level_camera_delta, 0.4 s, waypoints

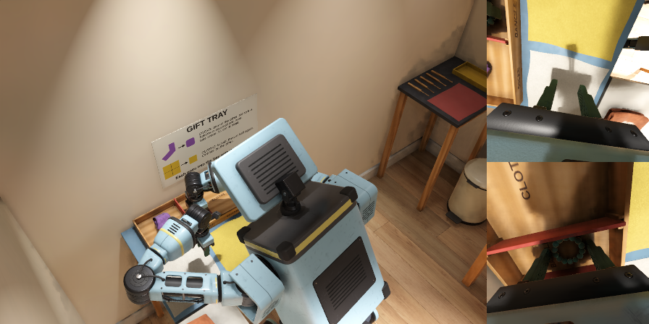R -239 1601 1182, 0 100 0, 57 0 -82, 70. L -194 1500 943, 0 100 0, 55 0 -83, 40. Base. Camera 1623, -2 73 68, 100 3 0

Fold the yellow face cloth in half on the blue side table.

R500485500500500500508 L507505505 B500500500
